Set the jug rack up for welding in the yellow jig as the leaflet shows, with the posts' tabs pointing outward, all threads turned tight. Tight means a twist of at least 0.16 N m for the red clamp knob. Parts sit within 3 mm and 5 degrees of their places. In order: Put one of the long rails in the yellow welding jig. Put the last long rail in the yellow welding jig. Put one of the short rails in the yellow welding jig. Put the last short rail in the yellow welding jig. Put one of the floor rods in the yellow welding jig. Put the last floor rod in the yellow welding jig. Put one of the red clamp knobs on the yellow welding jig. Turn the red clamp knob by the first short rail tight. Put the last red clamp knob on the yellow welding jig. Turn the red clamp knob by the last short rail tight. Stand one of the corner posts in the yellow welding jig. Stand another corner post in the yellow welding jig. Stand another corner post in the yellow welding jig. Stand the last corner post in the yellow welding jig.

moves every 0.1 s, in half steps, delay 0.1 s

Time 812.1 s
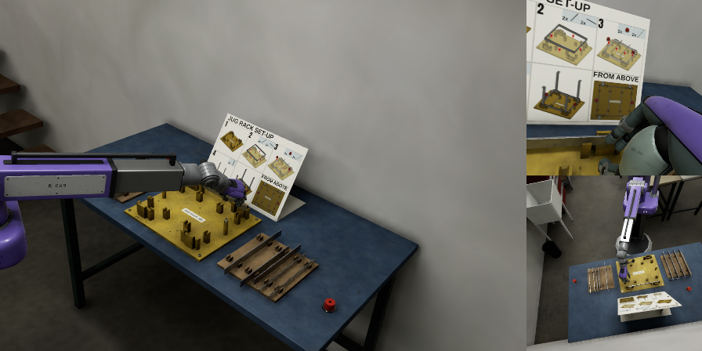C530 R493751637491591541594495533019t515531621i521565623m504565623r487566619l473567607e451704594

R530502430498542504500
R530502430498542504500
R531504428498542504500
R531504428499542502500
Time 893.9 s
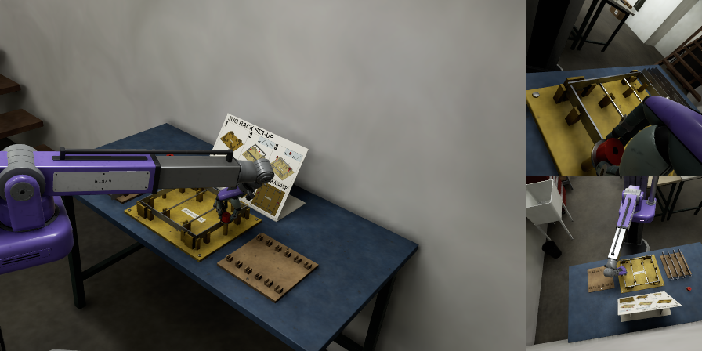C530 R490755615500600500403500525024t515527622i520567623m505566622r488560620l472562608e495701601

R499498497
hold
hold
hold
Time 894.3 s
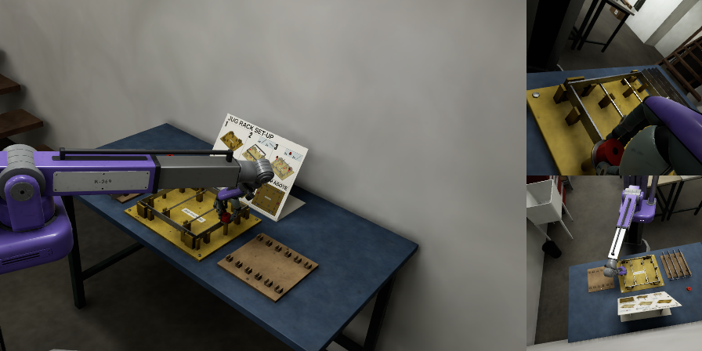C530 R490755615500600500403500525025t515527622i520566623m504566622r488560620l472562608e495701601

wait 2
R500498500500506500500t502519494m500496499
R498500499500540500500t502521494i500485497
R498500499500582500500
R498500499501610498500
R498500499503620499500t503521493
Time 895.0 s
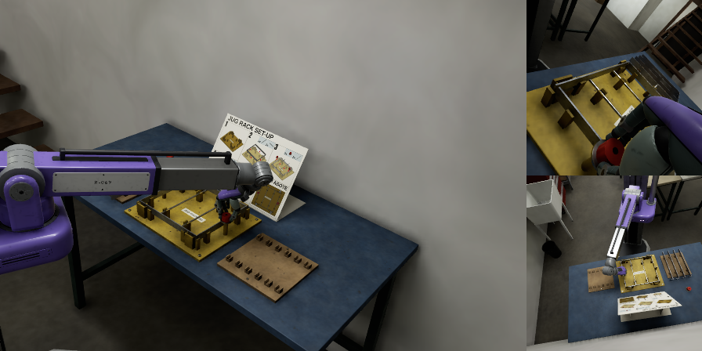C530 R490755615500600499413500549024t514527622i521566623m504566623r488560620l472562608e493701596

R498500499503620499500
R498500499503620499500t504521493
R498500499501618498500
R498500499501618498500
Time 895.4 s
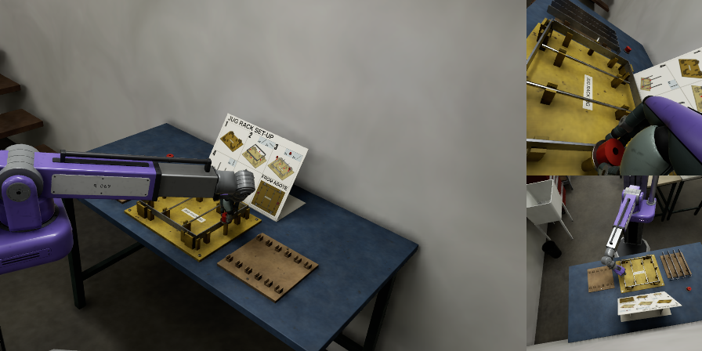C530 R489755615500600499475500597024t513527622i521566623m504566623r488560620l472562608e477701581

R498502499500618500500
R498502499501620498500
R498502499499620497500t506521493m500495498
R498502499499620497500
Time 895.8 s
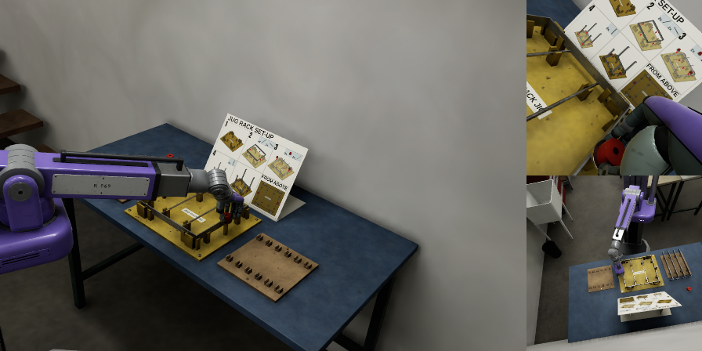C530 R490755616499600499553501585024t513527622i521566623m504567623r488560620l472562608e456700581

R498502499501618498500
R498502499499618497500
R498502499498618499500
R501502498498618499500t507519493m500494498
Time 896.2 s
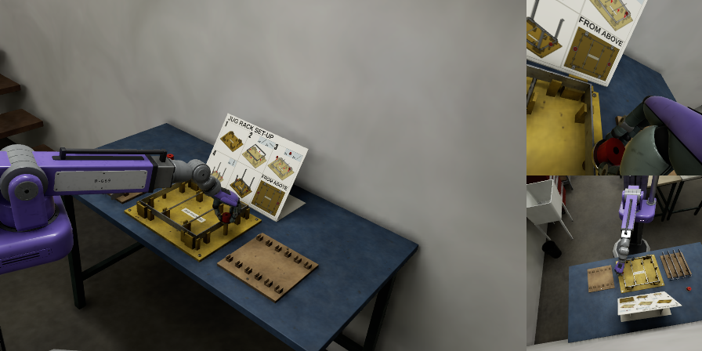C530 R490756616499600501598501520024t513528622i521566623m504567623r488560620l472562608e443700593

R501504498498620499500
R499504497496620498500
R498502499498620499500
R500502500497618501500
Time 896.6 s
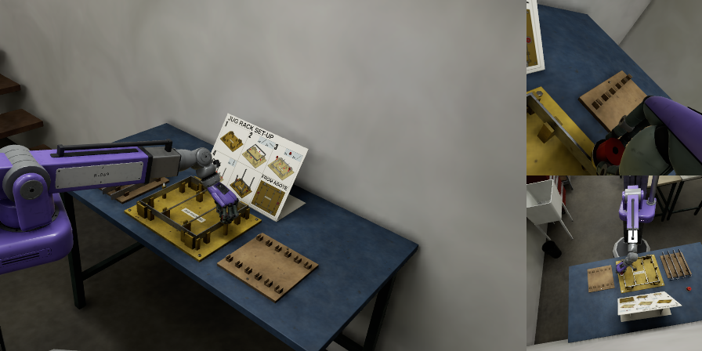C530 R490756616500600501582501443024t515527622i521566623m504566622r488560620l472562608e446701612

R500504500499618502500t503520494m500496499
R500502500499618502500
R498502499499620502500
R498502499498614504500
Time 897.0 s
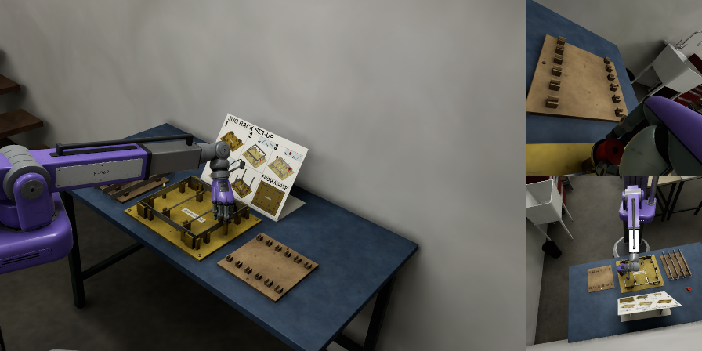C530 R490756615501600501516501401024t515527622i521566623m504566622r488560620l472562608e462701626

R498502499498578504500
R500502500498536504500
hold
hold
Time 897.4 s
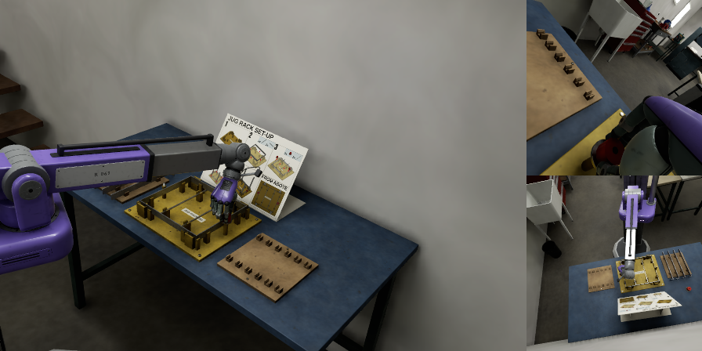C530 R490756615501600500462500407024t515527622i521566623m504566622r488560620l472562608e477702628

R499498497500500500500
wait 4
Rt502512497i499492498m500498499
R500498500t500501500i500499500m500499500
Rt500499500i500501500m500501500r500501500l500501500
hold
Rt500499500i500501500m500501500r500502500l500502500
Rm500501500r500502500l500502500
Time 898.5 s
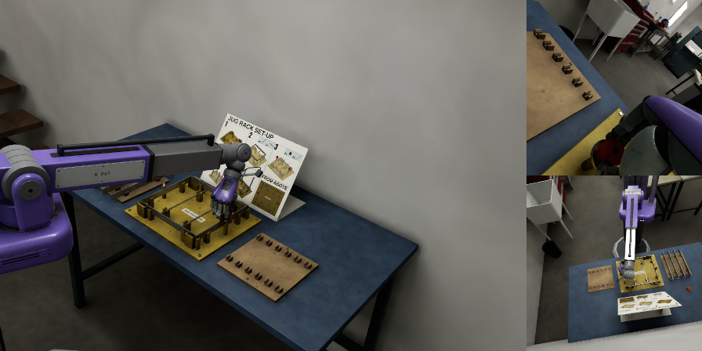C530 R490756615500600499461499408028t514525623i521569624m504568623r488562620l472564608e477702628

R499498497t501495500i500505500m500505500r500505500l500505500
Rt501494500i500510499m500508500r500509500l501509500
Rt501496499i500508499r500509500
Ri500503499m500503500r500509500l500509500
Ri500498499
